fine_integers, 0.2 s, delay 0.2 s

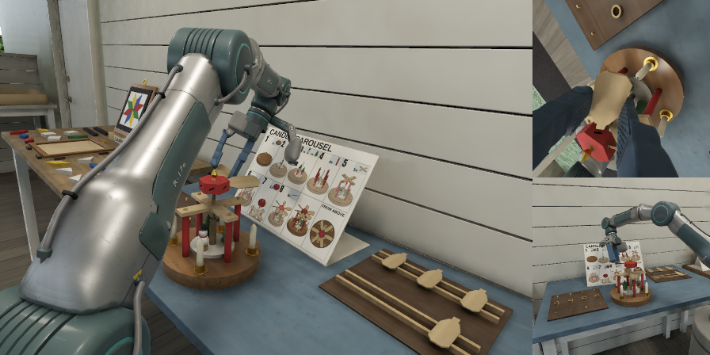R 577 192 192, -52 15 -84, 39 -84 -39, 34. Base. Camera -73 -248 442, 84 44 -31, 48 -87 7
57652,19242,19218,-26717,-7134,6960,3423,0,0,0

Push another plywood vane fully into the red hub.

56662,19031,19347,-26641,-7737,7083,2643,-11,-8,0
